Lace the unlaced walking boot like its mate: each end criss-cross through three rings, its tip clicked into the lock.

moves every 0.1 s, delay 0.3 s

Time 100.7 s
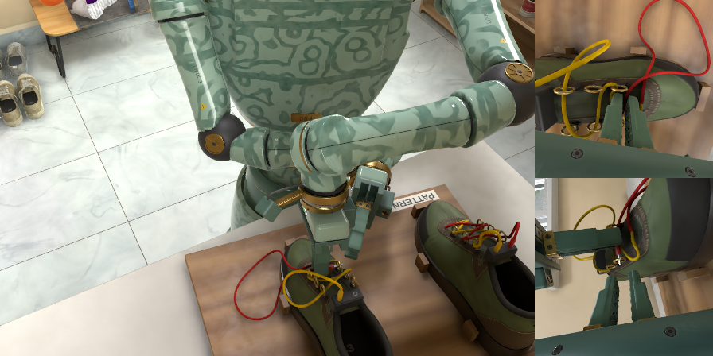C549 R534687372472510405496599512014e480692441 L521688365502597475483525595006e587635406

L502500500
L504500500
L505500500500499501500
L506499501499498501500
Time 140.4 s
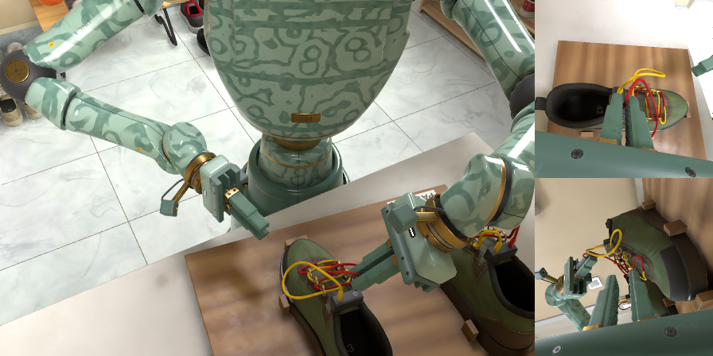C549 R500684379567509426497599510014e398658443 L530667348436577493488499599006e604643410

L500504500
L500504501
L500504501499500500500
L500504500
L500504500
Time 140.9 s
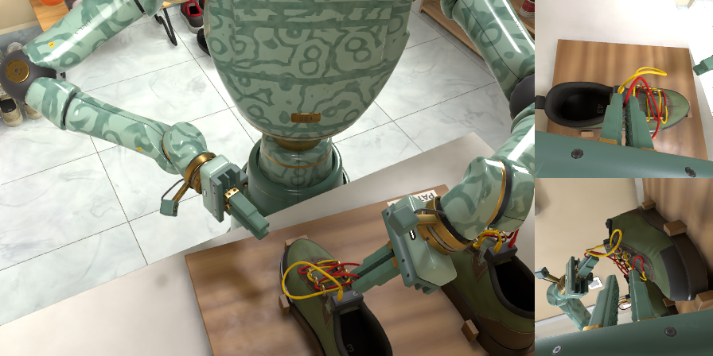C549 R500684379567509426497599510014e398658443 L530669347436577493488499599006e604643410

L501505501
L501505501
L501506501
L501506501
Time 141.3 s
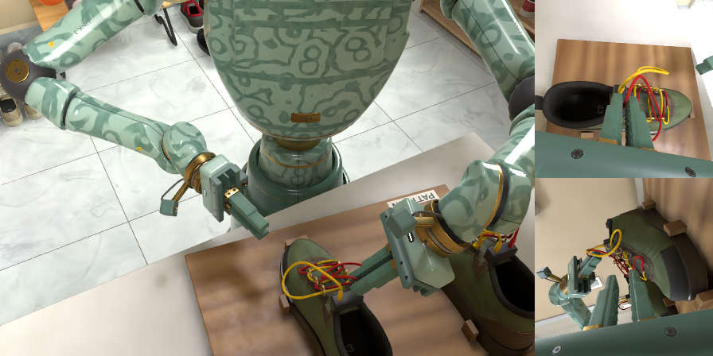C549 R500684379567509426497599510014e398658443 L530670347436577492488500599006e604645411

L501507501
L501508500
L501509500
L501509500501500498500
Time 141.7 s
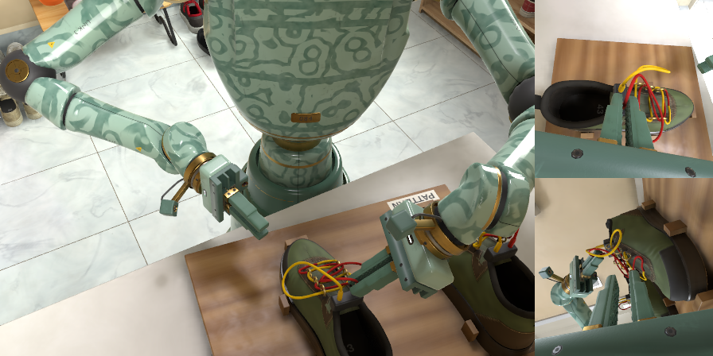C549 R500684379567509426497599510014e398658443 L530671347436576492488501599006e605646411

hold
hold
L501503501
L501502501
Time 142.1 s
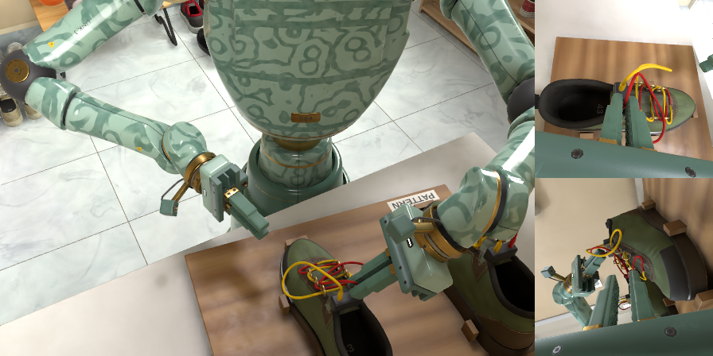C549 R500684379567509426497599510014e398658443 L530673347436576492488500599006e604646411

L501500501
L501498501
hold
hold
hold
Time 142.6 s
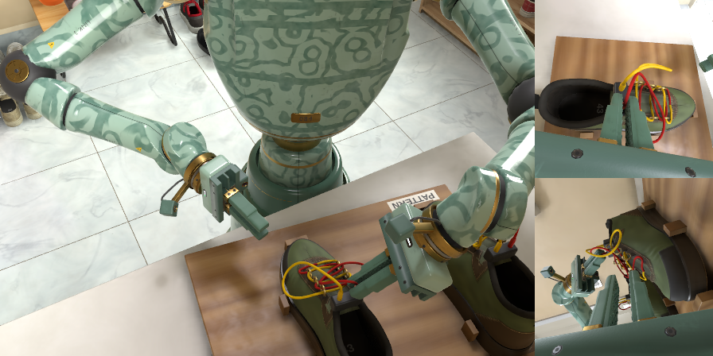C549 R500684379567509426497599510014e398658443 L530673347436577492488500599006e605646411

R494499502500496500515 L500498501500500500512
R487498504501493500540 L500497501
R483498506501491499540 L503495501
R483498506501490499540 L506493501
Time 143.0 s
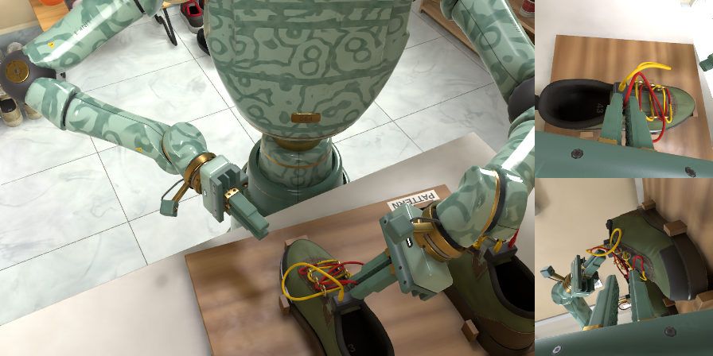C549 R500684379567509426497599510014e398658443 L530673347437577492488500599006e604646411

R483499506501490499540e488490517 L508491501
R483499506501491500518e490486512 L510486503
R485499504500492500500 L514481506500500500515
R491499503500494500500 L518477513498499493500
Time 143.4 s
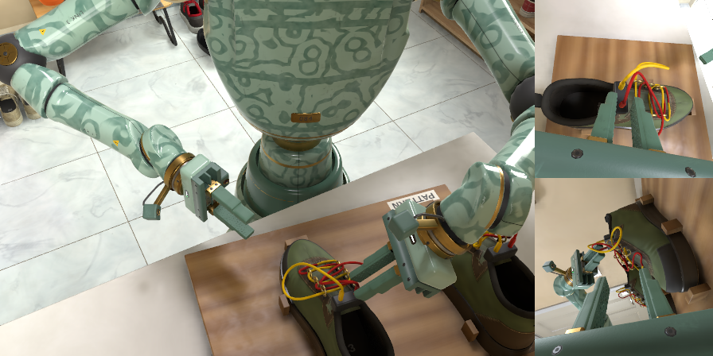C549 R495683381574509434497599511037e392654450 L531671348437577492487500599018e605645411

L519477521496498483517
L519476528494497476500
L518475532494497473514
L518477531494497474500
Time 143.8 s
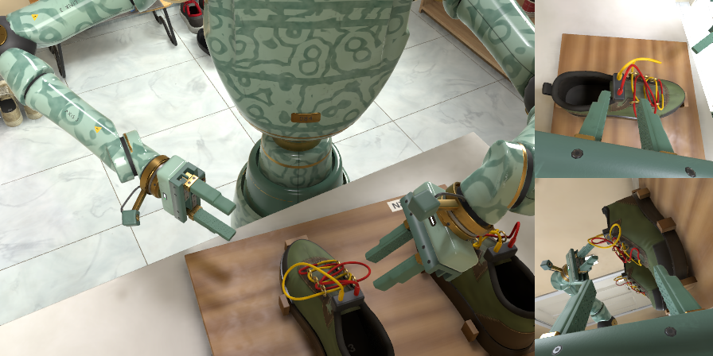C549 R488683383582510444496599511071e389648453 L537663350440579491487502599033e611640412

L517478529494497476505
R500500501 L513483523496498481500
L509488515498498487500
L504493508499499493500
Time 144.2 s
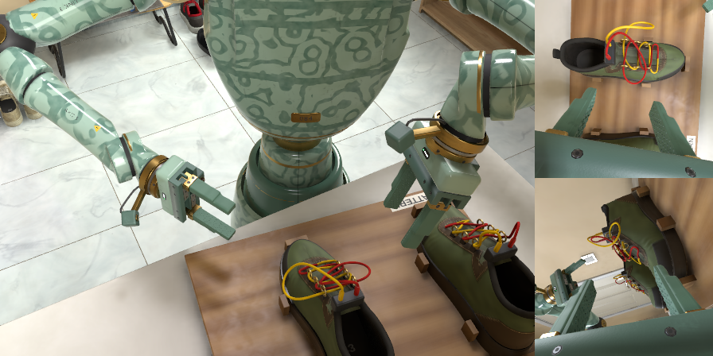C549 R488683383583509445496599511071e389648453 L545653363473594479485517597065e617624414

L501498503500500497500
hold
hold
L500499501
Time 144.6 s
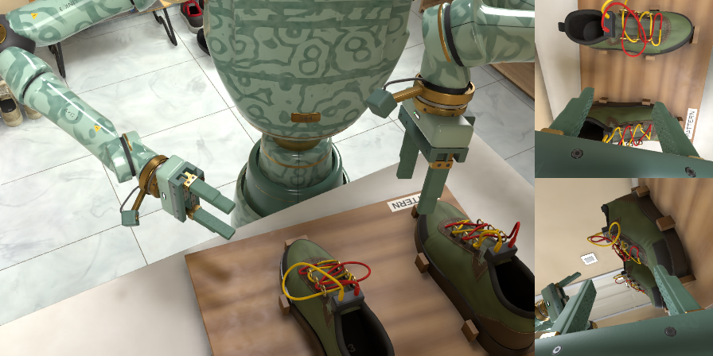C549 R488683383583509445496599511071e389648453 L549648369492596474486525596069e616614415

hold
hold
L499499501
hold
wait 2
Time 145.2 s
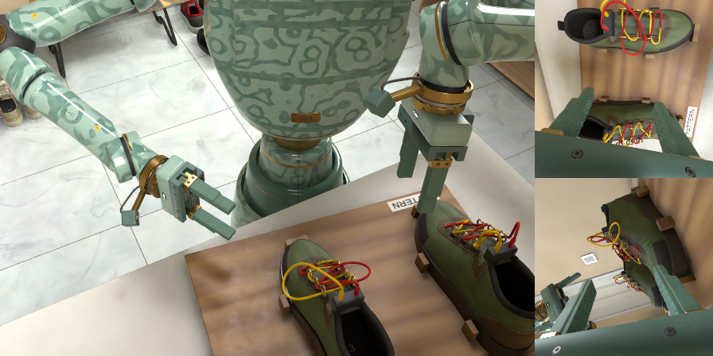C549 R488683383583510445496599511071e389648453 L549648370493596474487525596069e616614415

hold
hold
hold
hold
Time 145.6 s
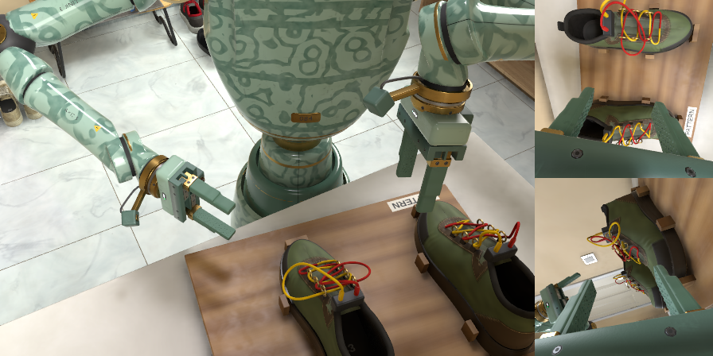C549 R488683383583510445496599511071e389648453 L549648370493596474487525596069e616614415

hold
hold
hold
hold
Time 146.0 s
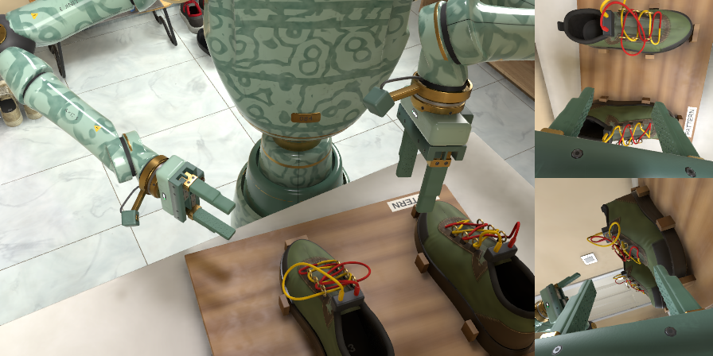C549 R488683383583510445496599511071e389648453 L549648370493596474487525596069e616614415

done
